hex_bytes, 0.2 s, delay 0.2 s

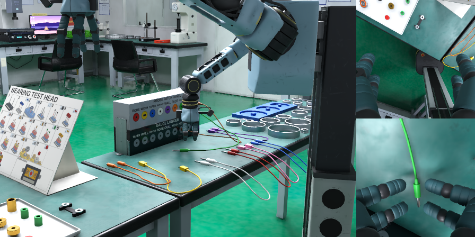R 47 495 1661, 0 100 -1, 2 -1 -100, 21, tips 19 -19 109, 19 19 109, -19 18 109, -19 -18 109. L -237 95 1094, 0 100 0, 20 0 98, 112, tips 19 66 131, 19 -66 131, -19 -66 131, -19 66 131. Base. Camera 538, 0 24 97, 100 0 0

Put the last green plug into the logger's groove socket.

7FE7F88CF8088037E4E3D8008368018007BF8018007B480380083F7FF800800800800800800000800800800800800800800800800800800800800800800
